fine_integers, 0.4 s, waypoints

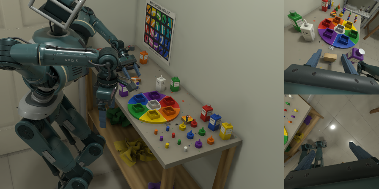R 361 -411 300, 0 0 -100, 0 -100 0, 110. L 342 280 82, 59 -52 -62, -66 -75 0, 64. Base. Camera 566 -1245 923, -9 84 -53, 99 15 7
36088,-41099,30049,-31412,-1,-2,11000,34240,27962,8180,24068,-9080,11717,6386,0,0,0

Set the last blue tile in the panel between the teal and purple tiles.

36088,-41098,30052,-31412,-1,-3,11000,34745,27514,8374,26608,-10116,7472,6386,5,-6,0
